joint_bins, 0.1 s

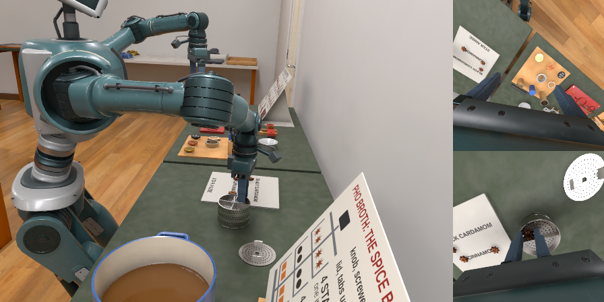R joints 100 48 -118 106 -90 69 91, 439 -230 75, 0 -1 -100, -56 -83 1, 23. L joints 122 52 -103 105 112 -98 52, 424 240 310, 0 0 -100, 0 100 0, 110. Torso joints 390. Base. Camera 100 -1020 531, 32 88 -36, 95 -32 4

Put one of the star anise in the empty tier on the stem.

128 128 128 128 128 128 128 45 128 128 128 128 128 128 128 255 128 128 128 128
